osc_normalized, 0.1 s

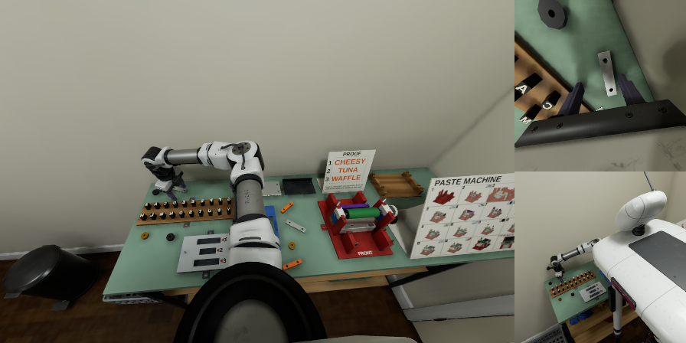R 747 318 17, 7 -3 -100, 93 -35 8, 62. Base. Camera 249 -6 656, 68 -5 -73, -8 -100 0

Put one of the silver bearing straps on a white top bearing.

[0.000, 0.000, 0.000, 0.000, 0.000, 0.000, 0.59, 0.000, 0.000, 0.000]
